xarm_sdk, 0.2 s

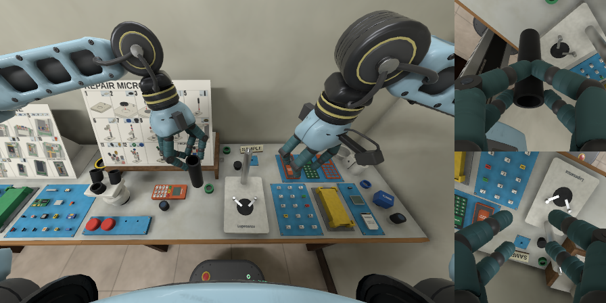R 333 -170 1088, 0 0 -100, -39 92 0, 33, tips 19 -24 131, 19 25 131, -19 24 131, -19 -25 131. L 359 94 1077, -21 -19 -96, 70 -72 -1, 0, tips 19 7 127, 19 -5 126, -19 -23 131, -19 20 131. Base. Head 0 50. Camera 131 0 1370, 64 0 -77, 0 -100 0
right.set_servo_cartesian([333.2, -169.6, 1088.1, 180.0, 0.0, -156.8])
right.set_gripper_position(251)
right.move_thumb(18.5, -24.2, 130.7)
right.move_index(18.6, 25.0, 131.2)
right.move_middle(-18.6, 24.1, 130.7)
right.move_ring(-18.6, -24.6, 130.9)
left.set_servo_cartesian([359.1, 93.9, 1076.7, -179.3, 16.2, 44.4])
left.set_gripper_position(0)
left.move_thumb(18.6, 6.5, 127.2)
left.move_index(18.6, -5.3, 125.9)
left.move_middle(-18.6, -23.1, 131.3)
left.move_ring(-18.6, 20.1, 131.5)
base.move(0.0, 0.0, 0.0)
head.move(-0.1, 49.9)

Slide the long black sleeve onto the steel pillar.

right.set_servo_cartesian([332.9, -169.7, 1088.4, 179.9, 0.0, -156.8])
right.set_gripper_position(248)
right.move_thumb(18.6, -24.0, 130.7)
right.move_index(18.6, 25.1, 131.2)
right.move_middle(-18.6, 23.9, 130.8)
right.move_ring(-18.6, -24.2, 130.9)
left.set_servo_cartesian([387.7, 34.6, 1121.5, -180.8, 18.0, 65.7])
left.move_thumb(18.6, 4.3, 126.5)
left.move_index(18.6, -1.5, 124.5)
left.move_middle(-18.6, -1.8, 123.9)
left.move_ring(-18.6, -0.4, 123.5)
head.move(-0.2, 49.9)
